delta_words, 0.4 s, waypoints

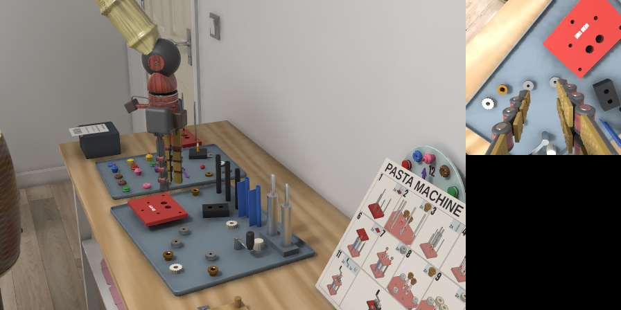R -154 587 1334, 0 100 1, 31 -1 95, 35. Base. Camera 745, 0 37 93, 100 1 0

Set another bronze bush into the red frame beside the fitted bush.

R right 3 down 53 near 97 tipnear 1 ccw 4 B500500500
